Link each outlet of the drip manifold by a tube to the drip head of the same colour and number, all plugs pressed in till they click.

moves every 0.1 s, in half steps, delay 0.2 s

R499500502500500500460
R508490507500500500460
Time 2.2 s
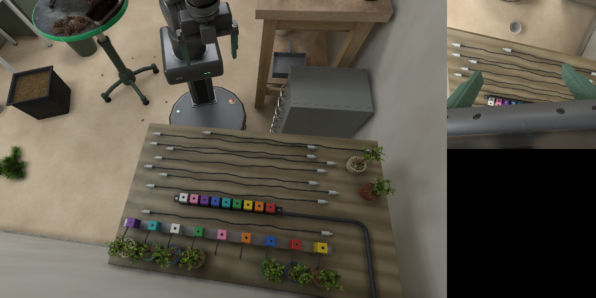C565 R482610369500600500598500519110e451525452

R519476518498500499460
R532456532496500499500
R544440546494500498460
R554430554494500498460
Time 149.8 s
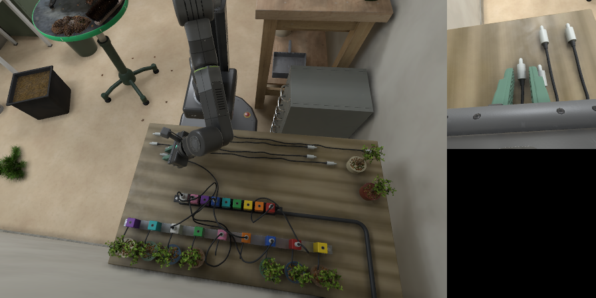C565 R434683332430570512517500598020e471591401

hold
R500496502
R500474502496502498500
R500446502493506493500
R500426502479518484500
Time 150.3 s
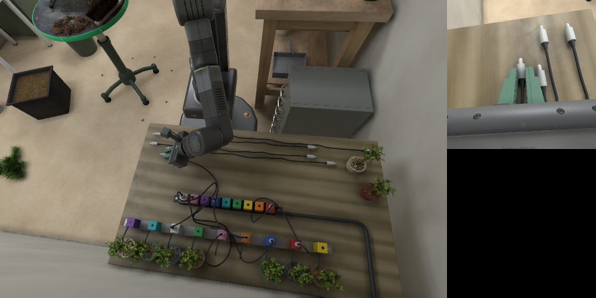C565 R434683332430570512517500598010e471591401

R500418500466528475500
R504420498460534471500
R512426495459536468500
R531440485459536468500
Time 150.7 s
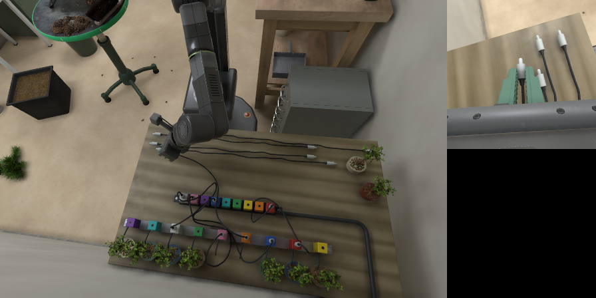C565 R434669332440579509530512595010e468587411

R554454475459536468500
R582472459460534471500
R601486448460534471500
R609494443460532471500
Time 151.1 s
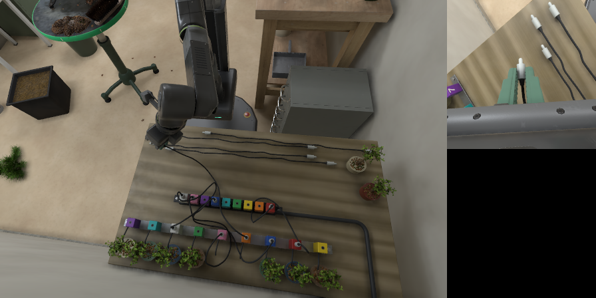C565 R441656329461592495559529576010e466585422

R611496441460532471500
R611498441462532471500
R611498441462532471500
R613498441460530471500
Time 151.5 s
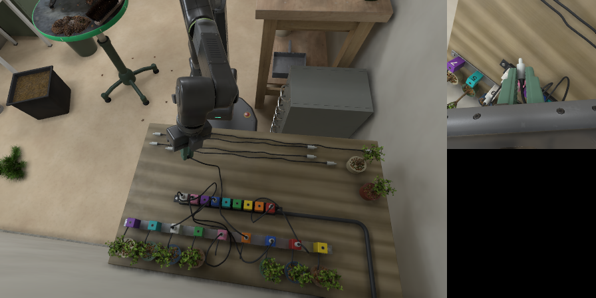C565 R464653316477594475581533548011e468585422

R613498441460530471500
R611498443460532471500
R609498441460532471500
R607504441462530473500
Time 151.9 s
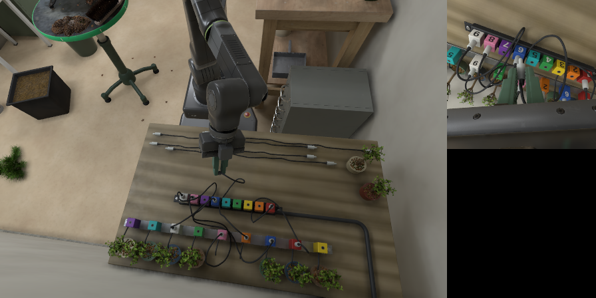C565 R488653303488587453596523519011e473586419

R599514442466526475500
R564540453475516484500
R525562466489506493500
R504558482496502498500
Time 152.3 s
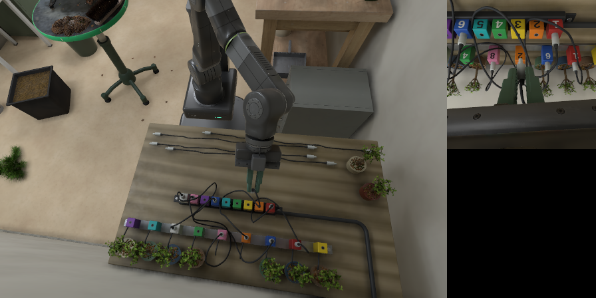C565 R511654290491574433600505491011e481589411

R498542496
R498520502
hold
R498500502
